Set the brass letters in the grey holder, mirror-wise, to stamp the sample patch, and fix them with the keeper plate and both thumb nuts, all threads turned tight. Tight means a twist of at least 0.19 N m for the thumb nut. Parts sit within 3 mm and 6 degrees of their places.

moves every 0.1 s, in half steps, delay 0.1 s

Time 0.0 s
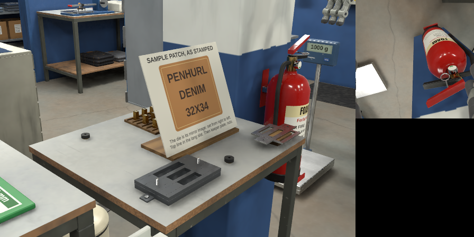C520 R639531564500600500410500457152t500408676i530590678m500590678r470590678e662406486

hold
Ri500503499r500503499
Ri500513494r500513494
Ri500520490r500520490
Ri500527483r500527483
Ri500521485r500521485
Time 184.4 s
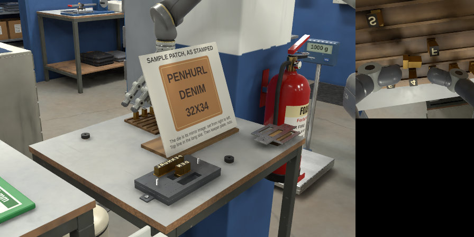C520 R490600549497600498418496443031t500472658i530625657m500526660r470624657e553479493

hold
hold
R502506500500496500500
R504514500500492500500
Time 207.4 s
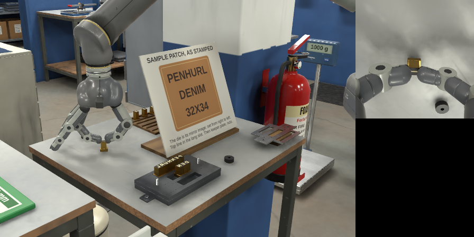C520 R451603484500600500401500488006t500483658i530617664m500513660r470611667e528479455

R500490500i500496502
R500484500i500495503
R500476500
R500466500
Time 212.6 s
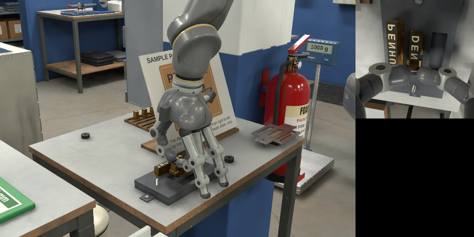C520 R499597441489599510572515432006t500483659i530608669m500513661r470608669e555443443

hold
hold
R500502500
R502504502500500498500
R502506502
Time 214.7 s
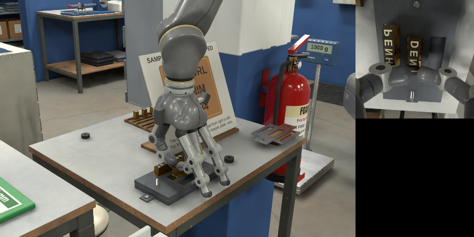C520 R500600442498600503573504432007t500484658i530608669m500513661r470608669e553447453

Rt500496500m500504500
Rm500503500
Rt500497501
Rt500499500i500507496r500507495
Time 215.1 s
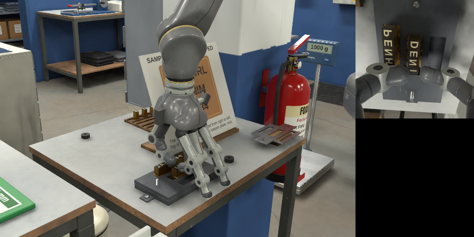C520 R500600442498600503573504432013t500480658i530608669m500517661r470608669e553448453

Rt500501500i500511492m500500499r500511492
R500496500i500512491r500512491
R496488502i500509493r500509493
R492472504500502500500i500506495r500506495
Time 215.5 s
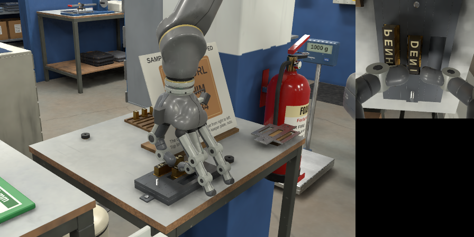C520 R499599442498600503573504432013t500481658i530621660m500517660r470621660e553447453

R476464507500506500500r500504497
R449472518498514500500i500502498
R423486527498520498500r500501499
R407498533500526498500e458536505
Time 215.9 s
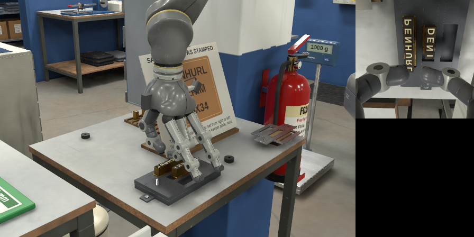C520 R489593446499600503566503425013t500481658i530624657m500517660r470624657e553448455

R403504535500528500500
R403504539500528502500
R404506545500528502500
R406506549500528502500
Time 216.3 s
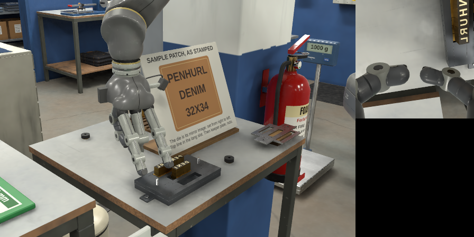C520 R467594455500600502548502412013t500481658i530624657m500517660r470624657e542460457

R412506555500528502500
R418504565500526502500
R433502576500526502500
R455502590500528502500
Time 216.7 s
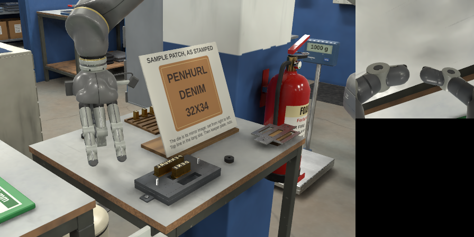C520 R449595470500600502528501404013t500481658i530624657m500517660r470624657e533474461

R480500599500528502500
R508500602502528502500
R530500601500528502500
R543498597500528500500
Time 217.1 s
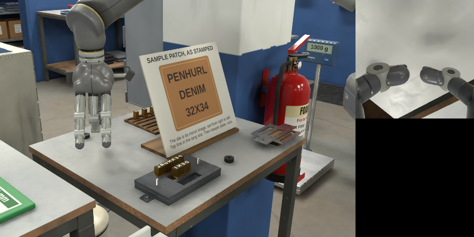C520 R450595492500600501506501400013t500481658i530624657m500517660r470624657e534479469

R551498594500526500500
R557498586500526500500
R561496586500528500500
R565494584500528500500
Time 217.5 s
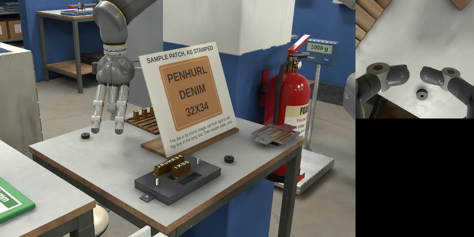C520 R462594512501600501485501401013t500481658i530624657m500517660r470624657e541476477

R567494582500528500500
R567494582500528500500
R569492580500528500500
R571494580500528500500
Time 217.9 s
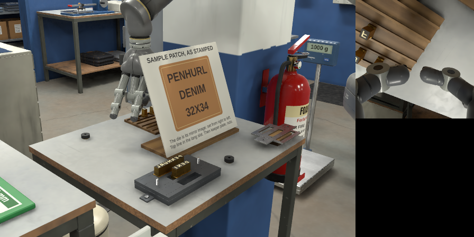C520 R478593530501600501463501407013t500481658i530624657m500517660r470624657e549472485

R571492578500528500500
R569494576500526500500
R567496570500524500500
R564496566500524500500
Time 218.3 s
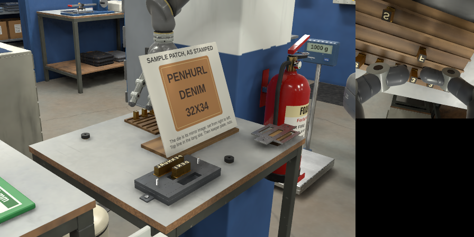C520 R493592547500600500445501416013t500481658i530624657m500517660r470624657e557471491

R562498560500522500500
R558502556500522500500
R554510550500520500500
R545522540500516500500
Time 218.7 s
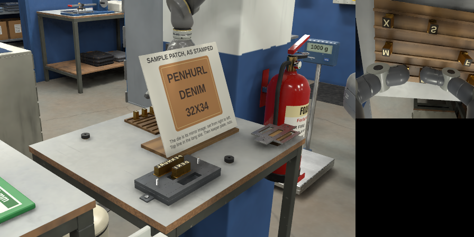C520 R507592559500600500432500427013t500481658i530624657m500517660r470624657e563472496

R535528531500510500500
R521528519500504500500
R512524510
R504512504
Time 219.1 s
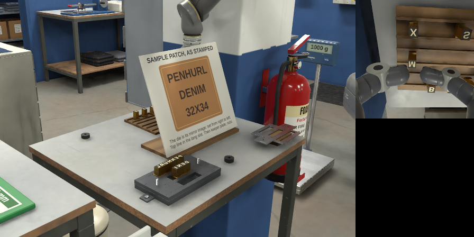C520 R512598564500600500428500430013t500481658i530624657m500517660r470624657e564475500

hold
hold
R500500498
R500502498
R500508498
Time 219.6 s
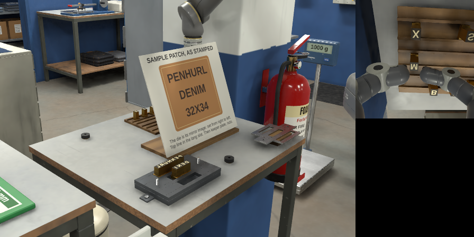C520 R512599564500600500428500430013t500481658i530624657m500517660r470624657e564476500

R500512500
R500512500
R500508500
hold
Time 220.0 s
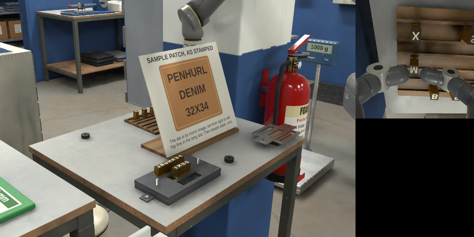C520 R512601564500600500428500430013t500481658i530624657m500517660r470624657e564477500

hold
Rt500503500m500497500
Rt500505500m500495500
Rt500505500m500495500
Rt500504500m500495500
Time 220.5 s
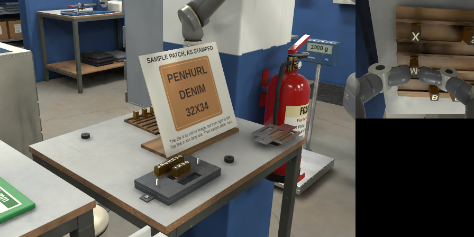C520 R512601564500600500428500430005t500485658i530624657m500513660r470624657e564477500

Rt500501500m500498500
Rt500500499i500498502m500497498r500498502
Ri500495504r500495505
Rt500502498i500494505m500497498r500494505
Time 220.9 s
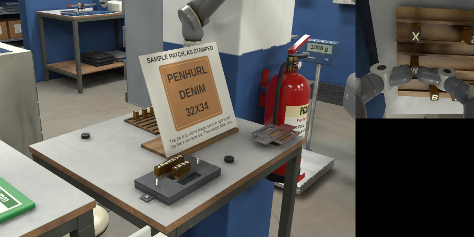C520 R512601564500600500428500430005t500484658i530623659m500512660r470623659e564477500

Ri500494505r500497503
hold
Rt500502499i500496503r500502498
hold
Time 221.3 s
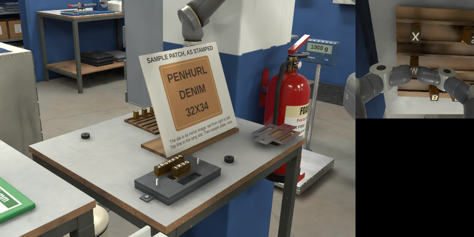C520 R512601564500600500428500430005t500484658i530617663m500512660r470617663e564477500

hold
hold
R500498500
R500494500
R500486500
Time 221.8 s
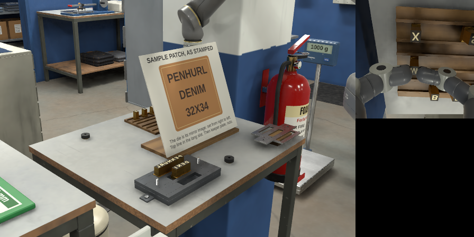C520 R512601564500600500428500430005t500484658i530615664m500512660r470614666e564477500

R500480498
R492470490
R485462485
R482458491
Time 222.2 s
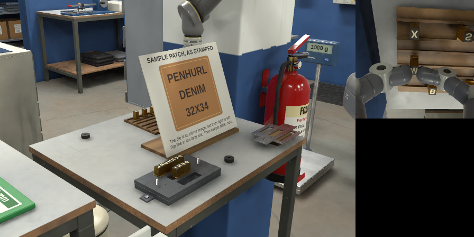C520 R511596563500600500428500430005t500484658i530615664m500512660r470614666e564473498

R486462498
R492478502
R498494500
hold
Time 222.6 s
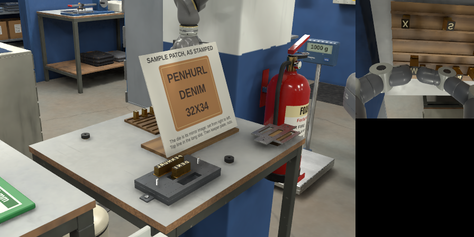C520 R509589562500600500428500430005t500484658i530615664m500512660r470614666e564471497

hold
R486486497t500503498i500498502m500496498r500504497
R470476491i500496503r500503498
R449482476i500495504r500502499
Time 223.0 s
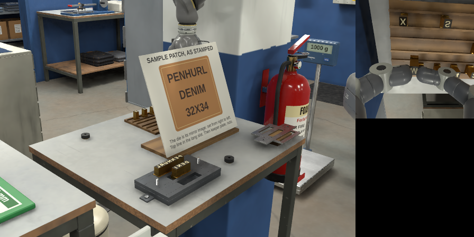C520 R505587561500600500428500430005t500484658i530613666m500512660r470616664e563471496

R437494460502500502500i500496503r500499500
R424500447i500497502
R420500441502498502500i500499500
R418504437502498502500
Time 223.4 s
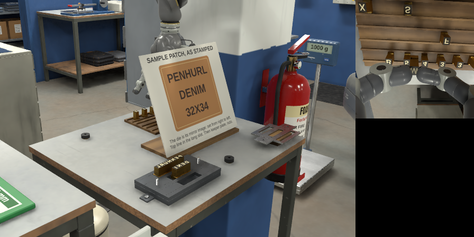C520 R489586551499600501429500430005t500484658i530609669m500512660r470610669e555472490

R418506435502500502500i500499501r500505497
R420506433502500502500
R421506431502498502500
R425504429502498502500i500499500r500501499
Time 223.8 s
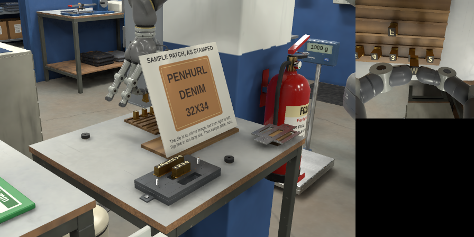C520 R471588536498600503429500429005t500484658i530608670m500512660r470614666e545476483

R427502425502500502500i500501499r500498501
R431502420502500504500i500500499r500497502
R437502416502498504500i500499500r500497502
R445500412r500496502
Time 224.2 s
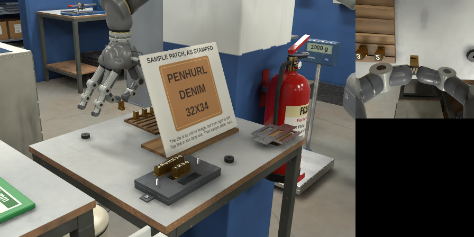C520 R455588518496600504430500429005t500484658i530607669m500512660r470612667e537478474

R453500408502498502500
R465500403r500497502
R476498401502500504500
R492496398
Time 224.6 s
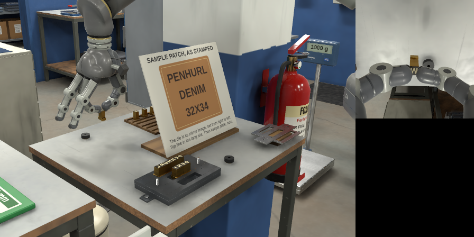C520 R447588497495600506430500429005t500484658i530607670m500512660r470608670e533475463

R508498396500498502500
R522498399
R537498405502498502500
R549496410
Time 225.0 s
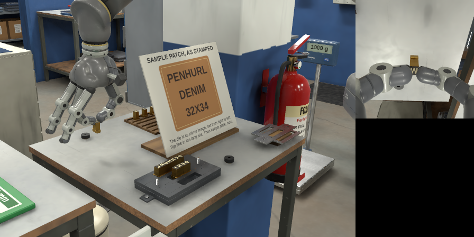C520 R451588475493599507431500428005t500484658i530607670m500512660r470607670e536464452

R559494414
R567492422500500500500
R576492429502500502500
R582490435
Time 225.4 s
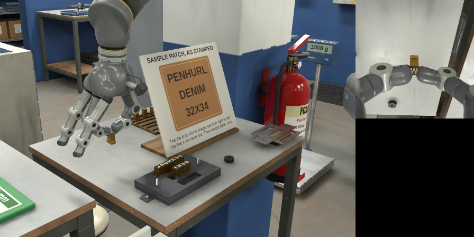C520 R465587457491599508431500428005t500484658i530607670m500512660r470607670e544452442

R586490441502498500500
R588494447
R588496449
R583506457500500500500
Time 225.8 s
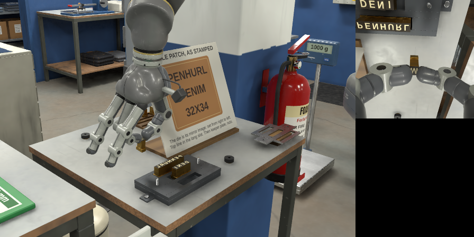C520 R485585444490599509431500427005t500484658i530607670m500512660r470607670e556441435

R573520465
R549536478
R526544491
R510542500
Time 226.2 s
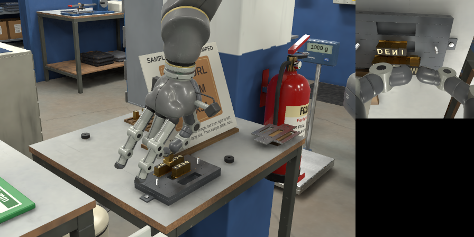C520 R496592439490599510431500427005t500484658i530607670m500512660r470607670e557441431

R506534502
R502518500502498500500
hold
R500498500500500500500
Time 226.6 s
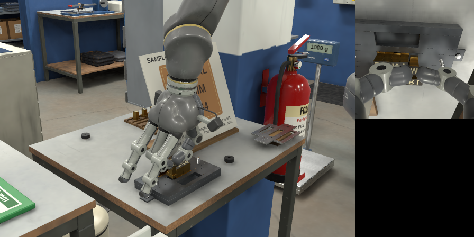C520 R497597439490599510432501427005t500484658i530607670m500512660r470607670e553443430

hold
hold
hold
R500502502498500502500
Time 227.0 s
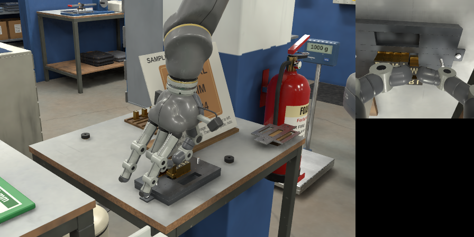C520 R497597439490599510432501427005t500484658i530607670m500512660r470607670e553443430

R500504504496500504500
R502506504
R502506502
R502504498
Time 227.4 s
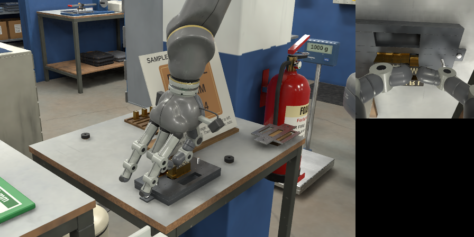C520 R497598439488599508432498427005t500484658i530607670m500512660r470607670e553443432

hold
R502502502498500496500
R500504504494500492500
R496506506490500490500
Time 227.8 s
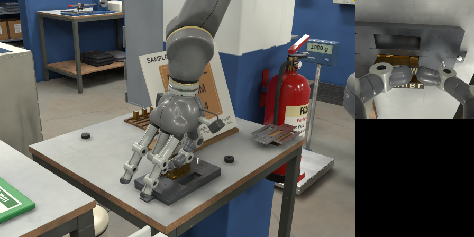C520 R497599440491599506432499427005t500484658i530607670m500512660r470607670e552444435

R496506506490500488500
R496502504492500492500
hold
R500500500
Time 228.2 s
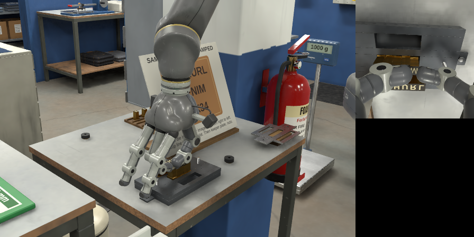C520 R497599440497600501432498427005t500485658i530607670m500512660r470607670e551446441

hold
Rt500502499m500496498
Rt500501500m500499500
Rt500499500m500501500
Rt500497500m500502500
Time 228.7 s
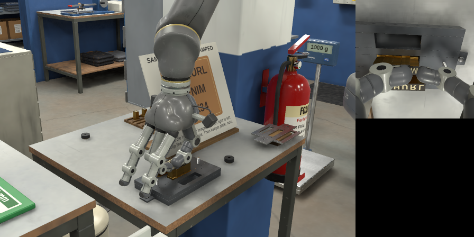C520 R497599440497600501432498427005t500485658i530607670m500513661r470607670e551446441

Rt500496500m500504500
hold
Rt500497500
hold
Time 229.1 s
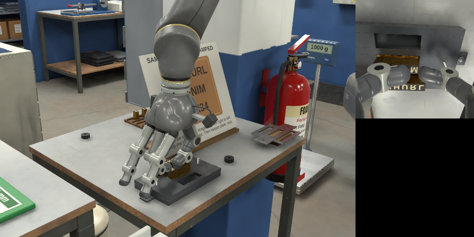C520 R497599440497600501432498427012t500481658i530607670m500516661r470607670e551446441

Rt500498500
R500498500t500499500
R500492500
R494476502t500501500i500508495r500508495
R486464506i500512492r500512491
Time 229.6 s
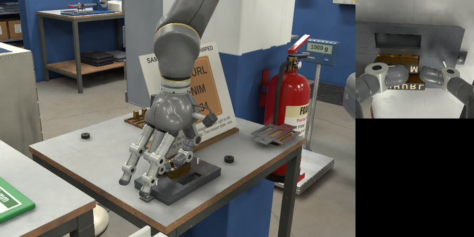C520 R497598440497600501432498427013t500480658i530607670m500516661r470608670e552445441

R461468515i500512492m500500499r500512491
R433482526i500510493r500509492
R413498537500502498500i500506495r500506495
R408506545i500503497r500504497
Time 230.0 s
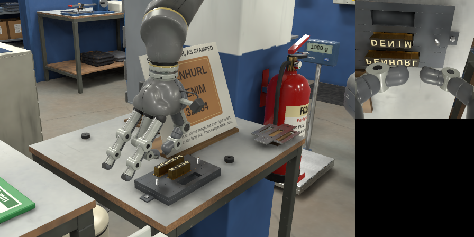C520 R486592445497600501432498427012t500481658i530623659m500516660r470621660e549448444

R410506551i500503497
R414506559500502500500
R420506569i500503497
R429504577i500505496r500501499
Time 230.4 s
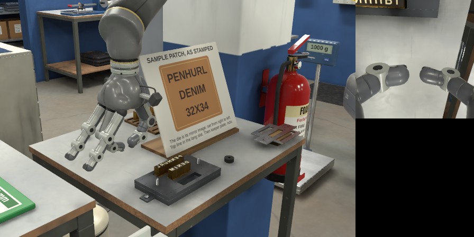C520 R466594457498600500431499428012t500481658i530622660m500516660r470624658e539460451

R439502584
R449500590i500503497
R461502597500502500500
R472502601r500502498
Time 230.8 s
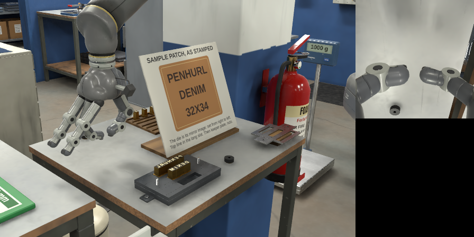C520 R453594477499600500430499428012t500481658i530625657m500516660r470623658e534471460

R486500603
R498498604
R512498604500502500500
R524496601
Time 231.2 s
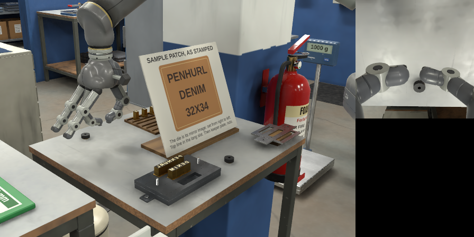C520 R451594500499600500430499429012t500481658i530625657m500516660r470623659e534480471

R533492597
R543488595502502500500
R549490592
R551490588
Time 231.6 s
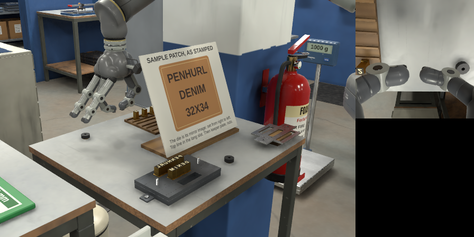C520 R460592521499600500429500430012t500481658i530625657m500516660r470623659e540481480

R553494582
R549498572500502500500
R538514555
R527528537500500498500
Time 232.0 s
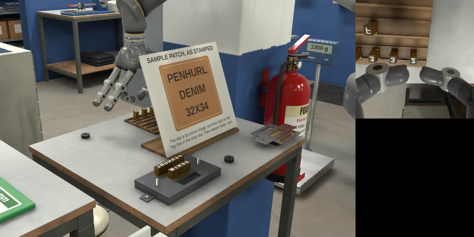C520 R471592539499600500428499430012t500481658i530625657m500516660r470623659e545482487

R515532519
R504528508
R500518500
hold
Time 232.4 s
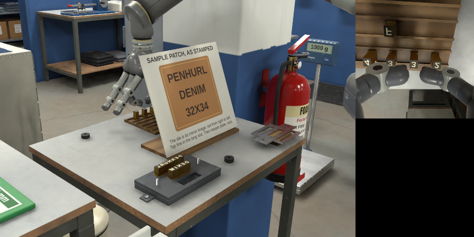C520 R474598543500600500428500430012t500481658i530625657m500516660r470623659e545486490

hold
hold
R500506500
R500512500
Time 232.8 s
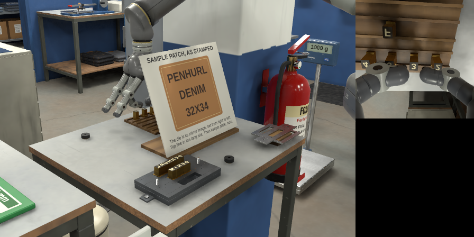C520 R474599543500600500428500430012t500481658i530625657m500516660r470623659e545486490

R500512500
R500510500
hold
hold
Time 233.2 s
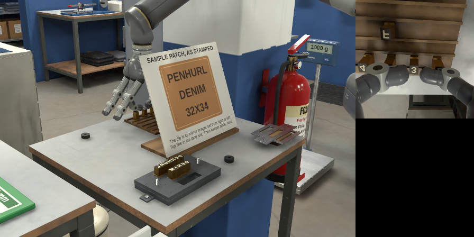C520 R474601543500600500428500430012t500481658i530625657m500516660r470623659e544488490

hold
Rt500504500m500496500r500502498
Rt500505500m500495500
Rm500495500
Rt500504500m500495500
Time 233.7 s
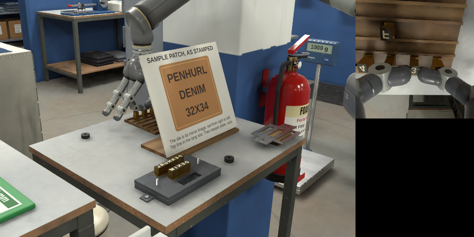C520 R474601543500600500428500430005t500484658i530625657m500513660r470622660e544487490

Rt500499500m500499499
Rt500500499i500496504m500497498r500500499
Ri500493506r500498502
Rt500502499i500493506m500497499r500498502
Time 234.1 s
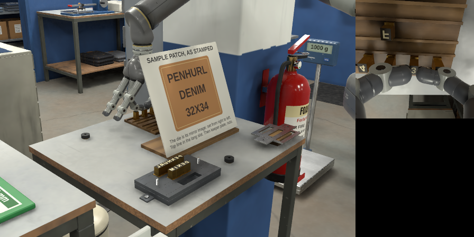C520 R474601543500600500428500430005t500484658i530622660m500512660r470619662e544487490

Rr500499501
Rt500503499i500495503r500499501
Ri500496503
Ri500495503
